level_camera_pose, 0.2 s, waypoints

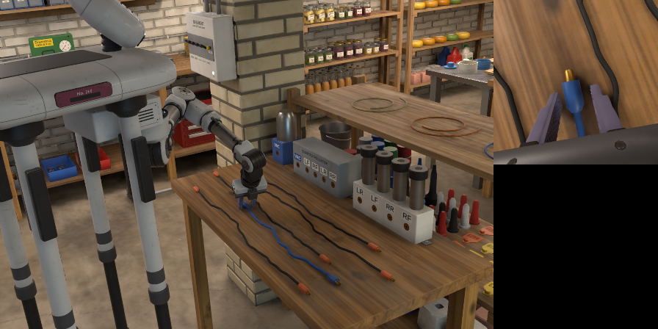R -55 843 1698, -16 90 41, 94 2 33, 37. Base. Camera 858, -2 38 93, 100 6 0
R486711674484590541594502533037 B500500500

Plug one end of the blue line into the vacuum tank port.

R486711675483590541594502533037
